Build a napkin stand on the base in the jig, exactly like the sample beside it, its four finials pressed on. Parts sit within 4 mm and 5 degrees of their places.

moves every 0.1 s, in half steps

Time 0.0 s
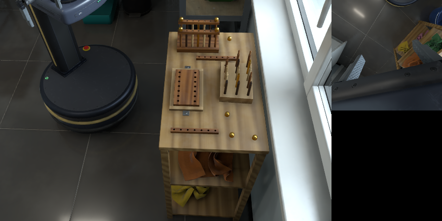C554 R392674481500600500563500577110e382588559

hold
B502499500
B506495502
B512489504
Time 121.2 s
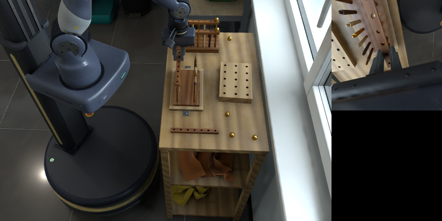C554 R504718468500600500400500507015e452593461

R498526499
R498526499
R498522499
R498514499
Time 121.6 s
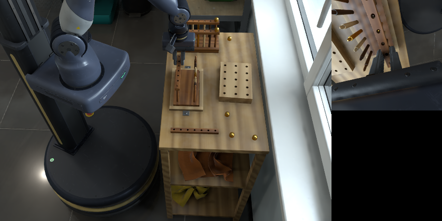C554 R504723468500600500400500507015e457595462

hold
hold
hold
R499500497500500500517
hold
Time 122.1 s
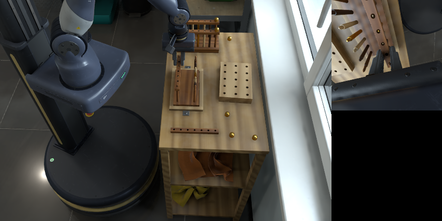C554 R504723468500600500400500507016e457595462

hold
R500498500
R500496500
R498492499
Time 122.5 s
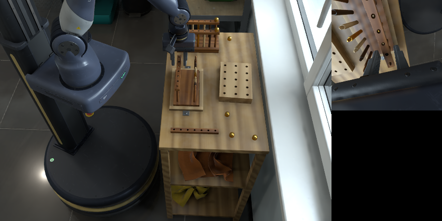C554 R504723468500600500400500507032e457595462

R498480499
R498464499
R500464485500508500500
R501480459500524500500
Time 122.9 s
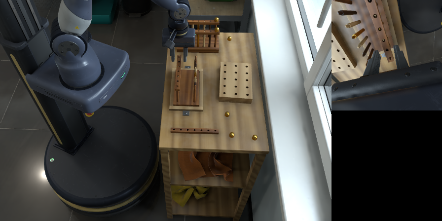C554 R504718467500600500400500510032e452593460

R504492438500534500500
R505498427500538500500
R506498426500538500500
R506498426500538500500
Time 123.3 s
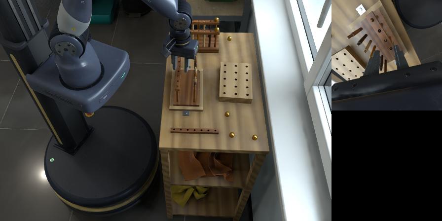C554 R505717453500600500407500536032e452593454

R506498426498538499500
R504498425498538499500
R504496425500536500500
R505496427500536500500
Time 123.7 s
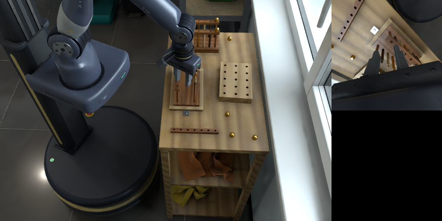C554 R507716437500600500420500560032e453594448

R506498426497538501500
R506498426497538501500
R504500425500538500500
R503502427500536500500
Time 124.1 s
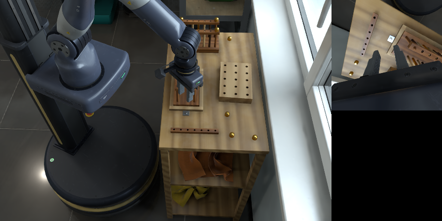C554 R508716421500600500441500581032e455596441

R504514434500536500500
R504532443498538499500
R502550457498538499500
R500564476498538499500
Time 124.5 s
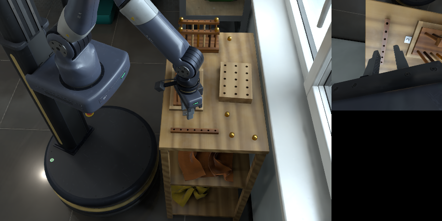C554 R509723409500600500465500594032e461600433

R500564491500536500500
R498558499500536500500
R498546499499538497500
R497532501499538497500
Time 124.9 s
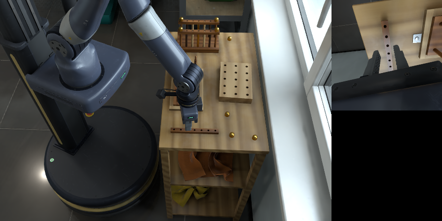C554 R509735407500600500493500600032e468607429

R497516501500528500500
R499504502500514500500
R500500500
hold
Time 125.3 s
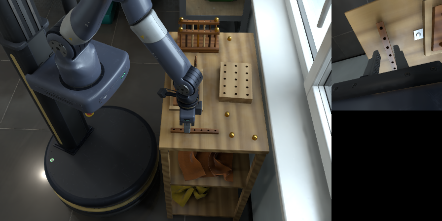C554 R509738407500600500507500600032e469608428

hold
R518514499500498500500
R535532501
R532536502
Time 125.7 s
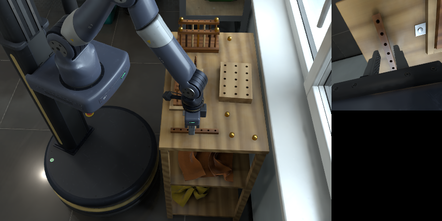C554 R514742407500600500506500600032e473611428

R518530499
R507518499
R500512500
hold
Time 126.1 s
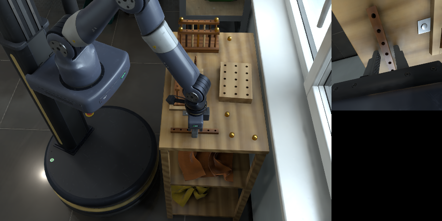C554 R516746407500600500506500600032e477615427

hold
R498498499500500500468
hold
hold
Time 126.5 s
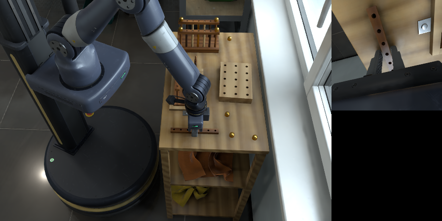C554 R516746407500600500506500600018e477616426

hold
hold
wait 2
R499496502
R499490502500498500500
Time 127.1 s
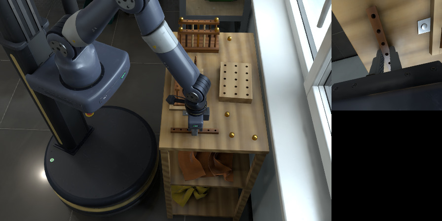C554 R516746407500600500506500600015e477615427

R498476499500484500500
R498462499500470500500
R498446499500464500500
R499434502500462500500
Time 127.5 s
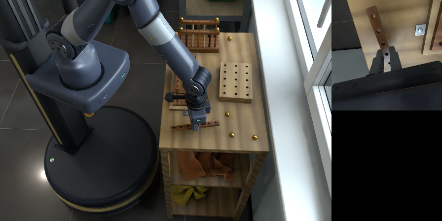C554 R516736407500600500484500599015e473611429

R499428502500462500500
R498428504500462500500
R500432515500464500500
R500438529500464500500
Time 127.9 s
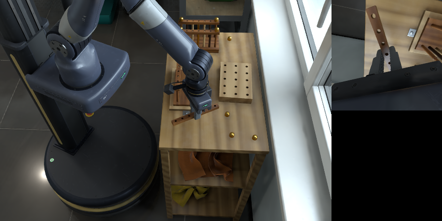C554 R516722410500600499457501590015e465603433

R501454547500462500500
R503468561502462501500
R503482570502462501500
R502490572500462500500
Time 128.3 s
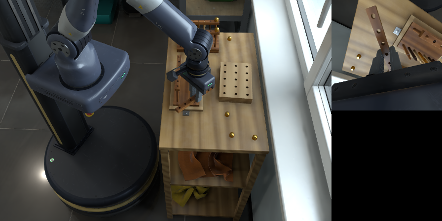C554 R517716423500600500433500574015e460598441

R502492572500462500500
R504492572500464500500
R502492572500464500500
R502492572500462500500
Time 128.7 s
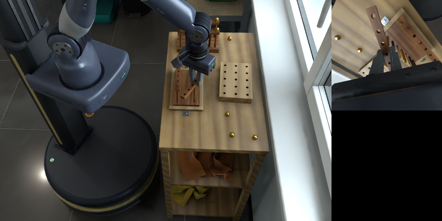C554 R517714437500600499417500556015e459597448

R503492570502462501500
R503494570502462501500
R502498558500464500500
R501502545501464498500
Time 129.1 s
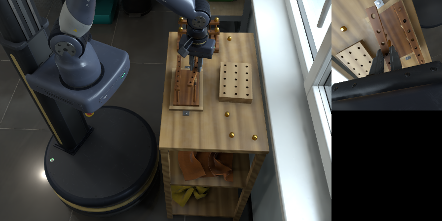C554 R518714452500600499404500527015e459596454

R500506529503462499500
R500508513502466501500
R500506504500480500500
hold
